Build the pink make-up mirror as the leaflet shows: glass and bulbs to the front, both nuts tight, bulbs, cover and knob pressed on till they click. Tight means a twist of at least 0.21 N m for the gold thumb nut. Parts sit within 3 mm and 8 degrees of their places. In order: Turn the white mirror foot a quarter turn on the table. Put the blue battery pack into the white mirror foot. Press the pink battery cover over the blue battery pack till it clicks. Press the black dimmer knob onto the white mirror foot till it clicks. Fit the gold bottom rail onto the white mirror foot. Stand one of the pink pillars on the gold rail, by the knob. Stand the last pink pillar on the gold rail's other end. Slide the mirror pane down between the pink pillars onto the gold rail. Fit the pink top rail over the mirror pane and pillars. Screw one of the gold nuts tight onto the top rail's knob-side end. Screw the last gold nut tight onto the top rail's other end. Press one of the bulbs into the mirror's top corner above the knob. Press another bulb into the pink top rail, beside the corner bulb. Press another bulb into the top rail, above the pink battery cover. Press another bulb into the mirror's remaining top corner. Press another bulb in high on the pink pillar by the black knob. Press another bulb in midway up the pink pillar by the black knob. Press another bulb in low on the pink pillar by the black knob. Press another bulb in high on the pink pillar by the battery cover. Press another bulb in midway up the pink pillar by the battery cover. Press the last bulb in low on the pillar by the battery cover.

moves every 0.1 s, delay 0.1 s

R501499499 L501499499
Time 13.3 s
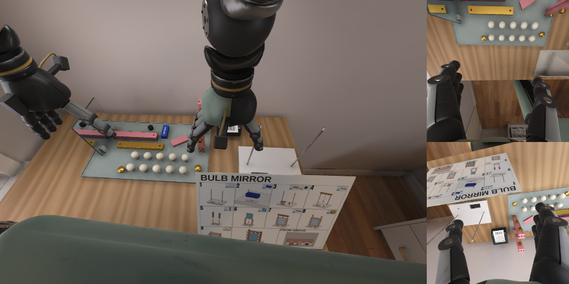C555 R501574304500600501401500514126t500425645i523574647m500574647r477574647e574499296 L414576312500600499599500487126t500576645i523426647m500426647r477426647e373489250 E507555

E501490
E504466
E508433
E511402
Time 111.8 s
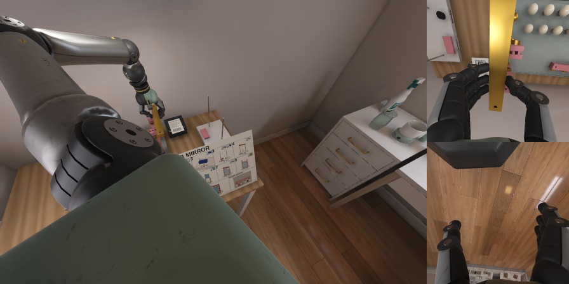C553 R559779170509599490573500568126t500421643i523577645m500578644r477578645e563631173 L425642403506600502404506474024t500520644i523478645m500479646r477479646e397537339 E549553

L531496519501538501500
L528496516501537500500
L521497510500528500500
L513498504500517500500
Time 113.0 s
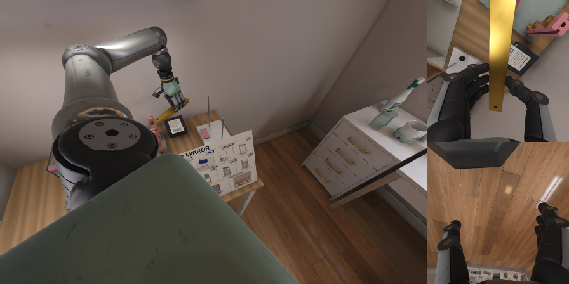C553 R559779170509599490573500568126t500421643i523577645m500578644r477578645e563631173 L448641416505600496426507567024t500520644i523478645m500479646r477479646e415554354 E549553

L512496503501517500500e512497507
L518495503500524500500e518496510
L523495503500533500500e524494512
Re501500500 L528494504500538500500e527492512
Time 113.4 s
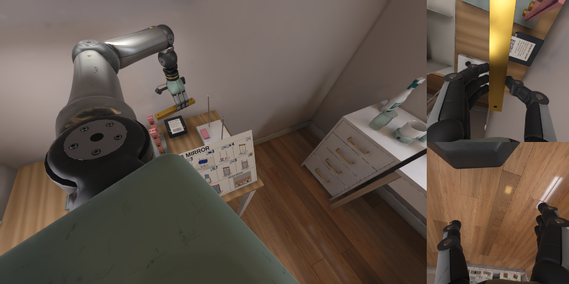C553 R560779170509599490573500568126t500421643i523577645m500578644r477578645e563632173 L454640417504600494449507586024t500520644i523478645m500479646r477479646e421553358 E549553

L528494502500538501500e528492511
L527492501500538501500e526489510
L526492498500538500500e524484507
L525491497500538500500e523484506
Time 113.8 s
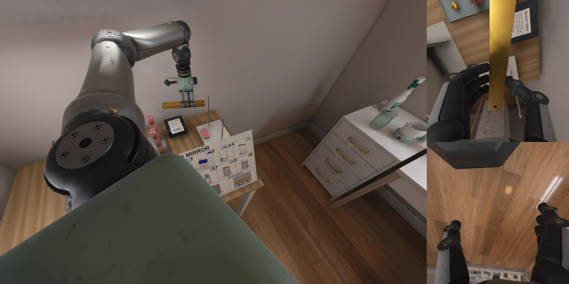C553 R559779170509599490573500568126t500421643i523577645m500578644r477578645e563631173 L467637419500600492511508599024t500520644i523478645m500479646r477479646e434547363 E549553

L525491496500538500500e522487505
L525491495500538500500
L525491495500538501500
L524490494501537501500
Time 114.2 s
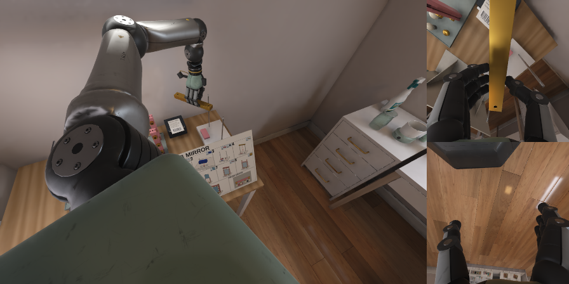C553 R559779170509599490573500568126t500421643i523577645m500578644r477578645e563631173 L477634418496600493558508581024t500520644i523478645m500479646r477479646e441543364 E549553

L522490493501533500500
L516492493500526500500t500475489m500520492r500518493
L511494494500518500500
L506496497500509500500
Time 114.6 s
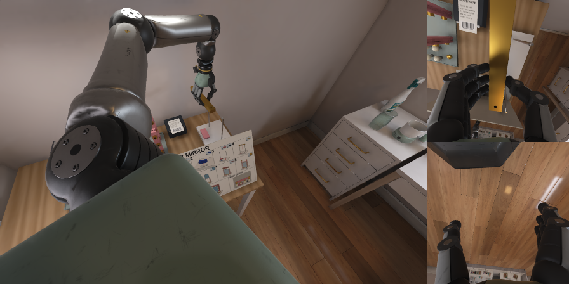C553 R559779170509599490573500568126t500421643i523577645m500578644r477578645e563631173 L486631416493600496590508544024t500520644i523478645m500479646r477479646e445540365 E549553

L502498498500503500500
hold
hold
hold
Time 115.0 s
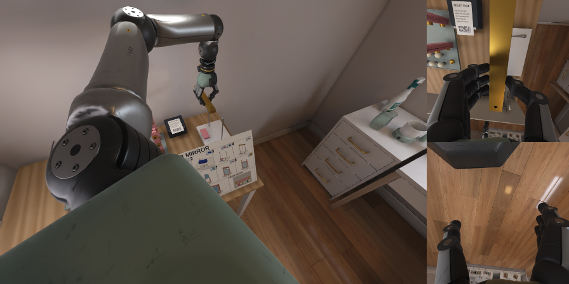C553 R559779170509599490573500568126t500421643i523577645m500578644r477578645e563631173 L487631415492600496593508536024t500521644i523478645m500479646r477480646e446540365 E549553

hold
L500497498
L499497497
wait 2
L501498497
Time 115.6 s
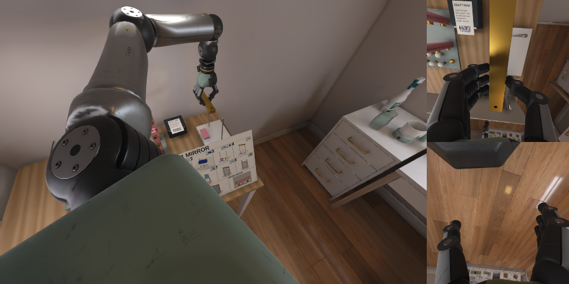C553 R559779170509599490573500568126t500421643i523577645m500578644r477578645e563631173 L487630415493600496593508536024t500521644i523478645m500479646r477480646e445539365 E549553

L510499493
L521500489501500500500
L528501486
L529501485501500499500
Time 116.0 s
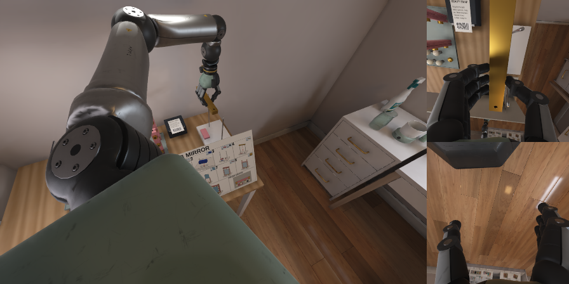C553 R559779170509599490573500568126t500421643i523577645m500578644r477578645e563631173 L491631413493600497593508536024t500521644i523478645m500479646r477480646e447539365 E549553

L521503488501500499500
L512504493
L505505496
L501505498
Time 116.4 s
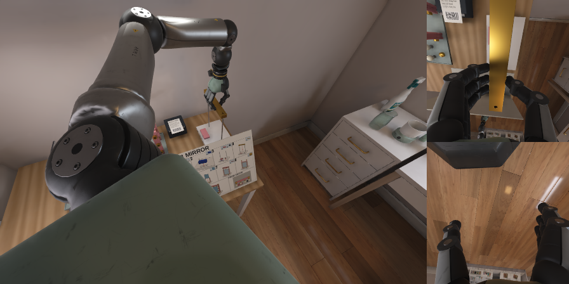C553 R559779170509599490573500568126t500421643i523577645m500578644r477578645e562631173 L500632408493600498593507536024t500521644i523478645m500479646r477480646e451540365 E549553

hold
hold
hold
L500507498
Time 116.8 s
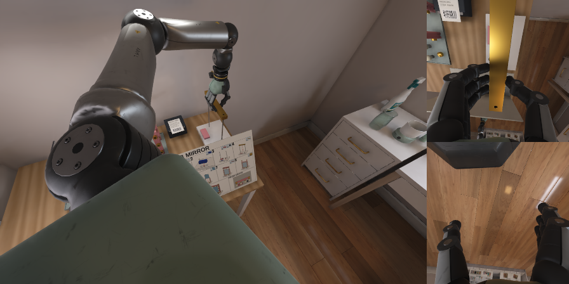C553 R559779170509599490573500568126t500421643i523577645m500578644r477578645e563631173 L501634408493600498593507536024t500521644i523478645m500479646r477480646e452541365 E549553

L500515497
L499511497501500500500
Lt500472486i500511497m500516495r500515495
hold
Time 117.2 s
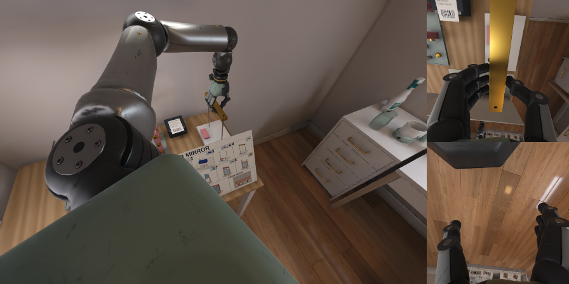C553 R559779171509599490573500568126t500421643i523577645m500578644r477578645e563632174 L501637409494600499593506536023t500521644i523479645m500480646r477480645e452542366 E549553

hold
L499499498
L499492498
L499491497
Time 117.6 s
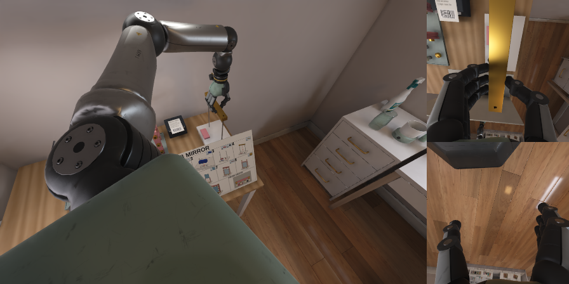C553 R559779171509599490573500568126t500421643i523577645m500578644r477578645e563632173 L501636408494600499593506536024t500520643i523478646m500478646r477479646e452542366 E549553

hold
L499496497
Le504496500
hold
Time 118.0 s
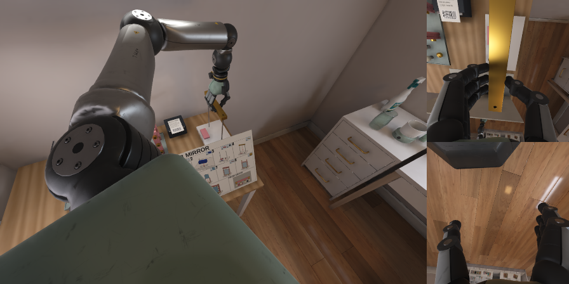C553 R559779170509599490573500568126t500421643i523577645m500578644r477578645e563631173 L501635408494600499593506536024t500520643i523478646m500478646r477479646e451541365 E549553

hold
L500498498
L500500499
L500507499
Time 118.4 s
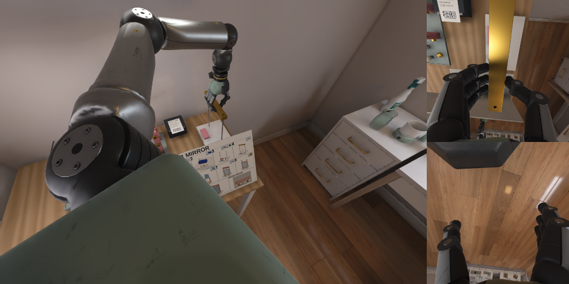C553 R559779170509599490573500568126t500421643i523577645m500578644r477578645e563631173 L501635408494600499593507536024t500520643i523478646m500478646r477479646e451540365 E549553

L500513498
L500509498
hold
hold
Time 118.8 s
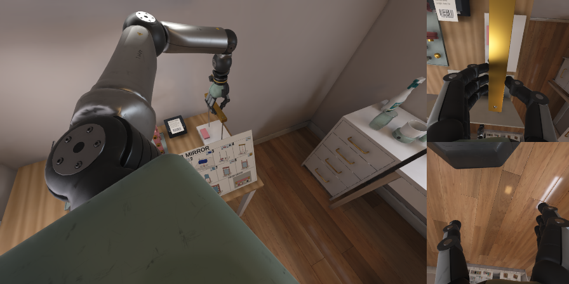C553 R559779170509599490573500568126t500421643i523577645m500578644r477578645e563631173 L501639408493600498593507536024t500520643i523478646m500478646r477479646e452542365 E549553

L499498498
L499500498
L499509498
L499521498
L499533498
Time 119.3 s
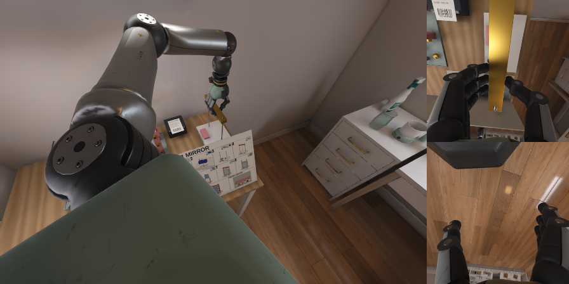C553 R559779170509599490573500568126t500421643i523577645m500578644r477578645e563631173 L501643408494600499593506536024t500520643i523478646m500478646r477479646e452544366 E549553

L499541498
L499544497
L499545497
L498545497
